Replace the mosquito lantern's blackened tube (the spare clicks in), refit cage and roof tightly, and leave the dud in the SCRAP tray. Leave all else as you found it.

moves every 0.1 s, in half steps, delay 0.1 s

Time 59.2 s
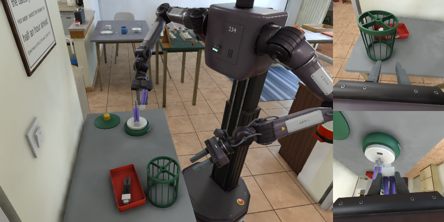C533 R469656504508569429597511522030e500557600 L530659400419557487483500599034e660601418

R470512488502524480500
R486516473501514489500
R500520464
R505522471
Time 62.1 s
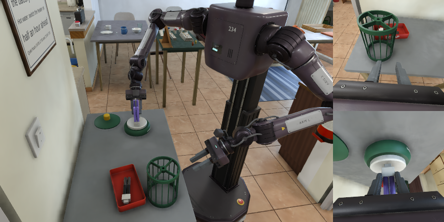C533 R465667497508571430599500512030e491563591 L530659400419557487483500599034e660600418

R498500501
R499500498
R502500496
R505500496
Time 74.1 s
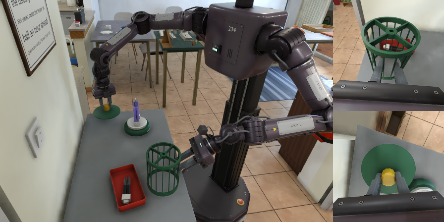C533 R424661504500600500583500556032e471559552 L513645388419557486484500599025e646605407

R517414505500460500500 L498472510
R515420503500460500500 L499486506501502502500
R514430502502462499500e504458505
R511446501502472499500e503466500
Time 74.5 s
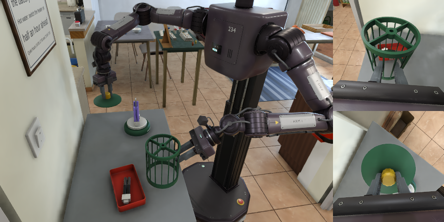C533 R427642505500600500559500581032e473548559 L513638390419557488485500599025e646605406

R507464499500482500500e503476500
R507484502500490500500e502486499
hold
hold
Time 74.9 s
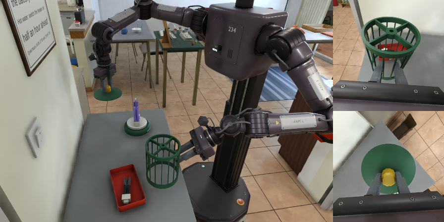C533 R428635505500600500549500587032e473544559 L513639389419557488485500599025e646605406

hold
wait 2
R502498499
hold
hold
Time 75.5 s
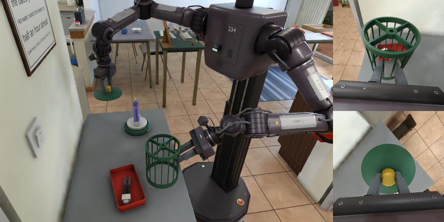C533 R428636504500600500549500587032e473544559 L513639389419557488485500599025e646605406

hold
R503496500500490500500 L497488515500504500500
R503494500500480500500 L489476532500508500500
R500494500500464500500 L480460552500512500500
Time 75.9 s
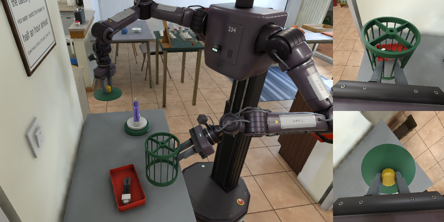C533 R428635504500600500542500591032e473544559 L511636393419557490488500599025e644605405

R500494500500450500500 L472446571500518500500
R500494500500440500500 L466438586500522500500
R498494501498434501500 L464438596500524500500e427524482
R497492500498432501500 L461442601500524500500e413528488
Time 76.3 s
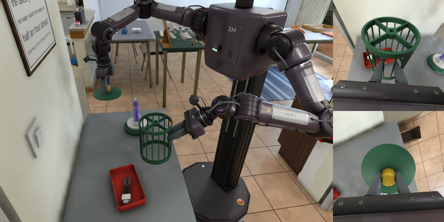C533 R427634504500600500500500600032e473542558 L504624410418558502503500600025e633608400

R500492500500432500500 L460446604500526500500e402524489
R502492499500432500500 L460450604501526502500e397518493
R499492498501432502500 L460456604501526502500e392514500
R499492498501432502500 L458464608500528500500e390512507
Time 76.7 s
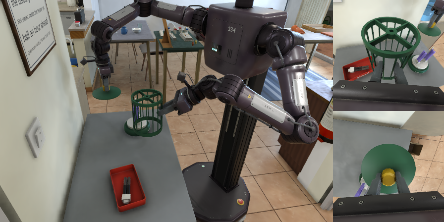C533 R427633504500600500456500590032e474540557 L495615430420557516519500598025e617611399

R502490499500432500500 L460470609500528500500e393506517
R500492500500432500500 L461478611501528502500e400502526
R500492500500432500500 L459484612501528502500e407500531
R502492499500432500500 L459492612500528500500e414498536
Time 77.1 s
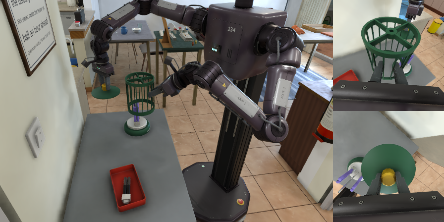C533 R426632504500600500414500550032e474537555 L484609458426557534542500591025e589613404

R500492497500432500500e497498490 L461500608500528500500e423496541
R500492497500432500500 L467516596501524502500e446502541
R502492499500432500500 L473532581501520502500e468506536
R502490499500436500500e498504491 L483554552501514502500e497514525
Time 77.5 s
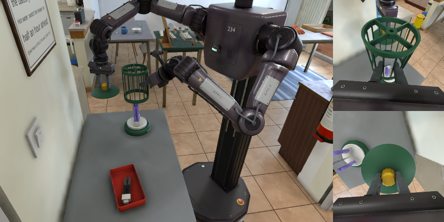C533 R425631503500600500400500507032e474536555 L477612477433558546557500582025e578613411

R503492497500444500500 L493574526501508502500e523520515
R504494499500458500500 L499590508e540524509
R503492497500472500500 L503596500e542520505
R503496500500486500500 L505592496e537516504
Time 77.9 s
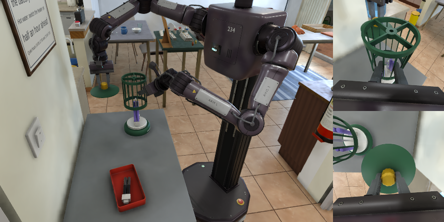C533 R425630503500600500405500470032e474536554 L474629483436558550561500579025e581617415

L505584496e528512506
R503498500 L504566499e518510506
L503548497e509506505
L504530499
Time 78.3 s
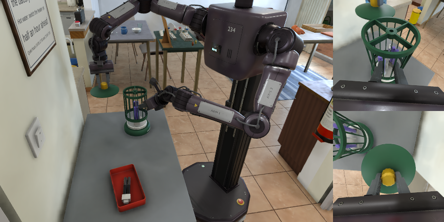C533 R425630503500600500406500466032e474535554 L474647483435557550561500579025e588620416

L503516500
hold
hold
hold
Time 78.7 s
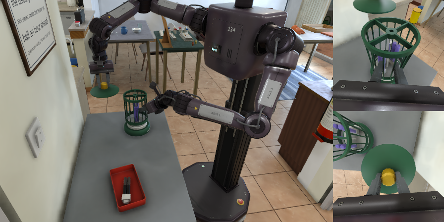C533 R425630503500600500406500467032e474535554 L474649483435557550561500579025e589620416

hold
L503498497
hold
R506496501
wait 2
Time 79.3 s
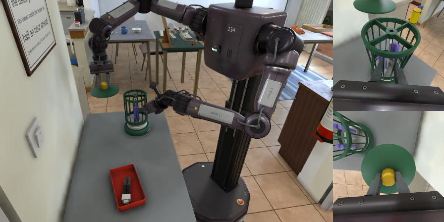C533 R425630503500600500406500467032e474535554 L474649483435557550561500579025e589620416

hold
L503500500
L504502502501502502500
L504506502
L504508502
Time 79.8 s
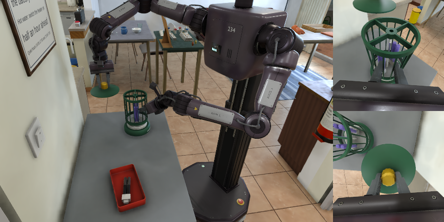C533 R425630503500600500406500467032e474535554 L475650483435557551562500579025e589620416

L503508500
L503508500
L504510499
L504510499
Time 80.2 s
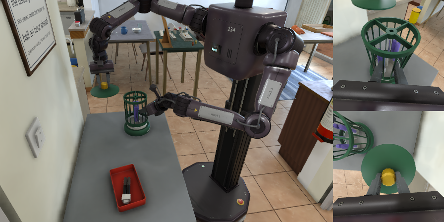C533 R425630503500600500406500467032e474535554 L475652483435557551562500579025e589620417

L503510500
L503508500
L503508500
L503512500
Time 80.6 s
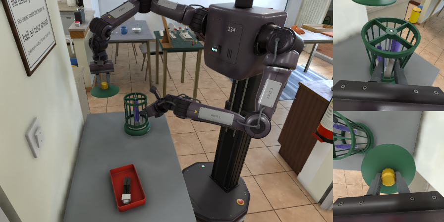C533 R425630503500600500406500467032e474535554 L475655483435557551562500579025e590621417

L503510500
L503508500
L503506500
hold
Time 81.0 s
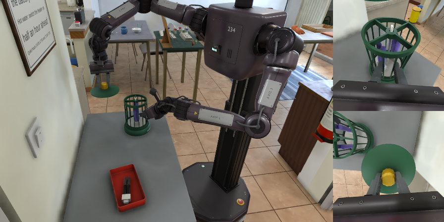C533 R425630503500600500406500467032e474535554 L474657483435557551562500579025e590621417

hold
hold
R515492496501492502500
R531486491501484502500
R553478483500474500500 L504502499
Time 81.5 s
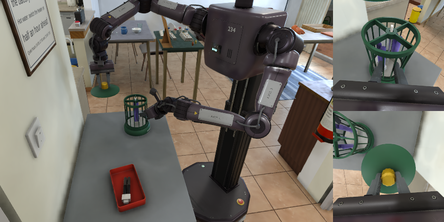C533 R427629502500600500407500463032e475534555 L474657483435557551562500579025e590621417

R572474478500462500500
R585474475500454500500
R593480472500452500500
R593488472500450500500
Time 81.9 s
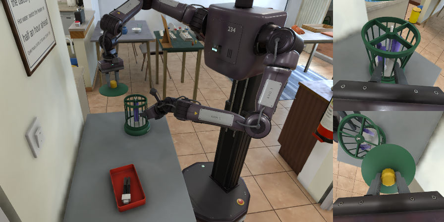C533 R440625498499600500419500441032e476531559 L475657483435557551562500579025e590621417

R593496472502450499500
R584504474502456499500
R569512478500462500500
R546522486499474498500
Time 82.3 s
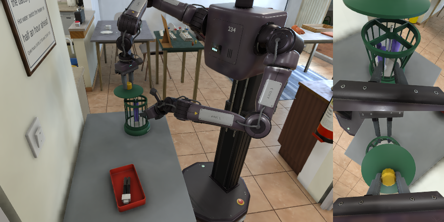C533 R461625492499600500449500414032e477530559 L475657483435556551562500579025e590621417

R525528493499488498500
R513528497500496500500e495504484
R504524499
R502520499
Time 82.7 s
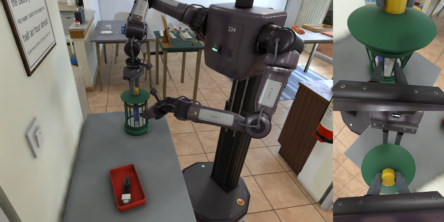C533 R466631490500600500457500410032e476531557 L475657483435557551562500579025e590621417

R503518500
R503510500
R503504500
R503504500
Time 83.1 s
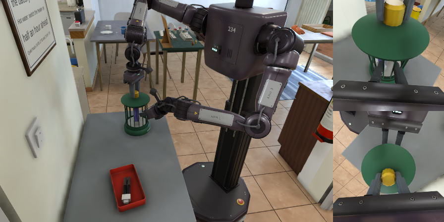C533 R465634490500600500457500410032e475532556 L475657483435557551562500579025e590621417

hold
hold
R503504500500548500500 L503504500
R503504500500594500500 L503508500
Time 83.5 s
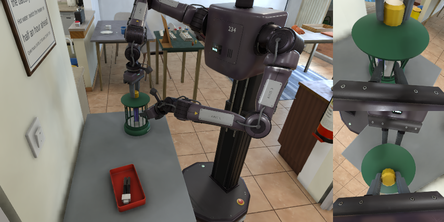C533 R465634490500600500445500417032e475533556 L475657483435557551562500579025e590621417

R503504500500612500500
R503504500500614500500e496516501
R502504499500616500500
R502504499500616500500
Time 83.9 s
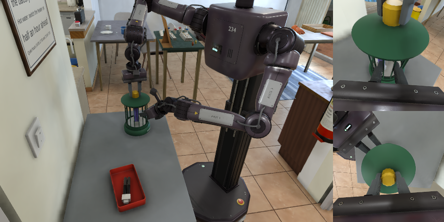C533 R466634490500600500401500486032e474537557 L475657484435556551562500579025e590621417

R502504499498614501500e497514500
R502504499498614501500
R502504499498614501500
R500504500498616501500
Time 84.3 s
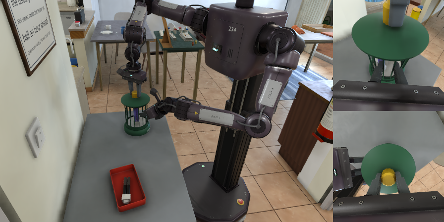C533 R466634490500600500425500566032e474540558 L475657483435556551562500579025e590621417

R500504500498616501500e498514501
R500504500498616501500
R500504500498614501500e500498497
R500504500500614503500
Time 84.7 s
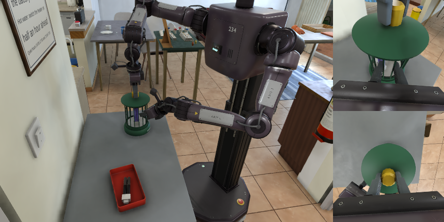C533 R466634490500600500491500600032e474542559 L475657483435556551562500579025e590621417

R500504500500614503500e499502498
R500504500500616503500
R500504500500616503500e499498496
R501504502500614500500
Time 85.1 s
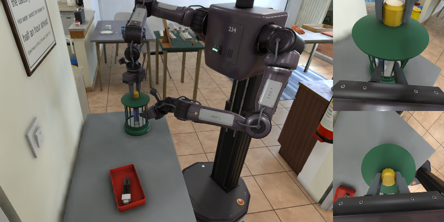C533 R466635490500600500577500564032e474541559 L475657484435556551562500579025e590621417

R501504502500614500500e499504498
R501504502500616500500e499500496
R501504502501616502500e499494496
R501504502501616502500
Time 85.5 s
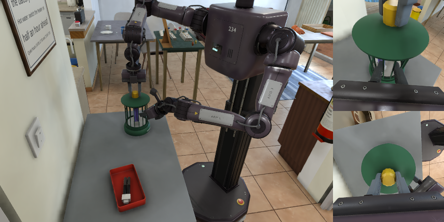C533 R466635490500600500599500484032e474541559 L475657483435556551562500579025e590621417

R501504502500614500500e498510501
R501504502500614500500
R503504503500614500500
R503504503500608500515e498510501
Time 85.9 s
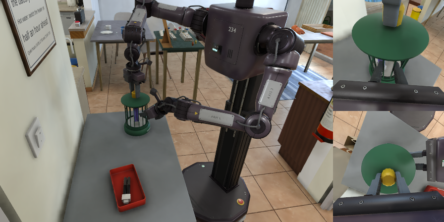C533 R465635490500600500552500415032e474544560 L475657484435556551562500579025e590621417

R503504500500568500500
hold
R503504500500504500500
hold
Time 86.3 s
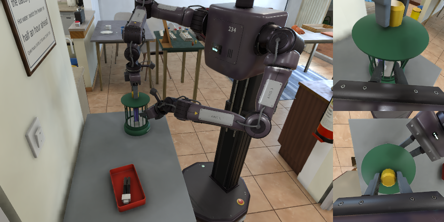C533 R465635490500600500525500403047e474544560 L475657484435557551562500579025e590621417

hold
R503498500501492502500
R503498500501450502500
R503500500500406500500
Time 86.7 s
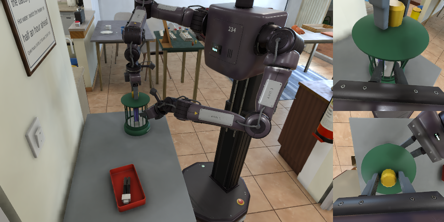C533 R465635490500600500540501408047e473544559 L475657484435556551562500579025e590621417

R503500500500386500500e501486494
R503498500500382500500
R502498499500380500500
R502500499500380500500e501484492
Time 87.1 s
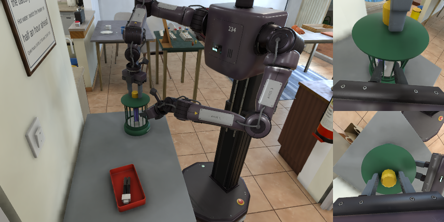C533 R466635490500600500596500472047e474542559 L475657484435556551562500579025e590621417

R503498500500382500500
R503498500501382502500
R501500502501380502500e501484489
R500500500500380500500
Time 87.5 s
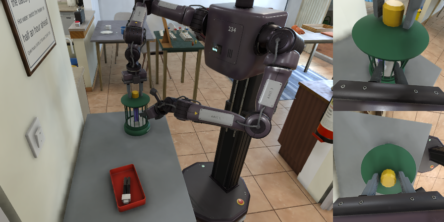C533 R466636490500600500581500558047e474538558 L475657484435556551562500579025e590621417

R502498499500382500500
R503498500501382502500e501484489
R503498500500380500500
R503498500500380500500e500496497
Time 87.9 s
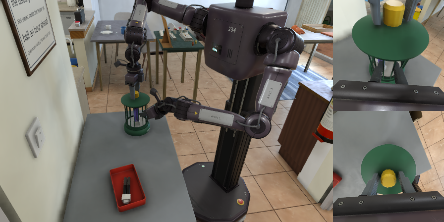C533 R466635490500600500505500600047e475535557 L475657484435556551562500579025e590621417

R502498499500382500500
R503500500500382500500
R503500500500382500500e497506497
R503498500501380502500
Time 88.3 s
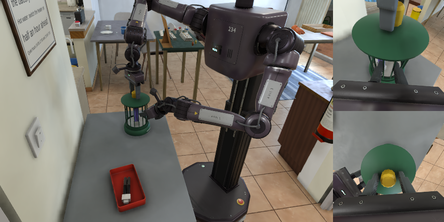C533 R466635490500600500425500566047e475535557 L475657484435556551562500579025e590621417

R502498499501380502500
R502498499500380500500e499504496
R503500500500382500500
R501500502500382500500
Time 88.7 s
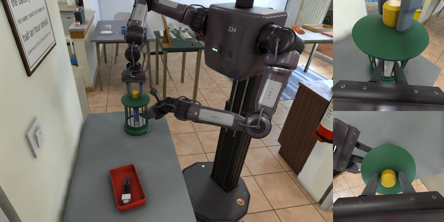C533 R466635490500600500400500493047e475534556 L475657484435556551562500579025e590621417

R502498499500382500500e498502494
R502498499502382499500
R503500500500380500500
R503498500500388500475
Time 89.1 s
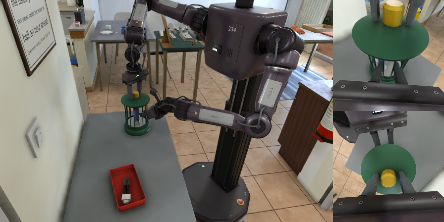C533 R466635490500600500453500412047e475534556 L475657484435556551562500579025e590621417

R503498500501432502500
R502498499501476502500
R502500499500496500500
hold
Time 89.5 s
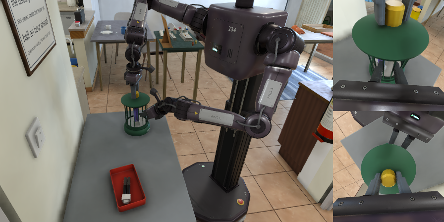C533 R466635490499600500482500402032e475532556 L475657484435556551562500579025e590621417

hold
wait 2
R503500500500550500500
R503500500499600498500
R503500500497618500500e498516507
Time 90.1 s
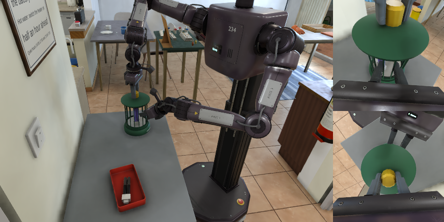C533 R466635490500600500458500409032e475534556 L475657484435556551562500579025e590621417

R503500500498620501500
R502500499498618501500
R502500499498618501500
R502500499498618501500e497516503
